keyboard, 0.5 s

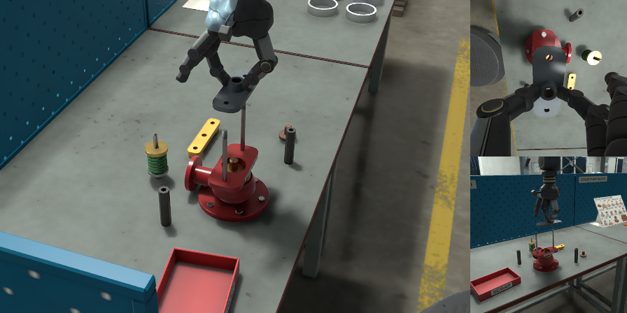R 10 611 1043, -4 100 2, -94 -5 34, 22, tips 0 -24 175, 30 98 175, 0 21 177, -30 102 174. Camera 881, 1 61 79, 100 -1 0

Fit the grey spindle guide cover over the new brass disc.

> a1 f13 s9 q1 x15
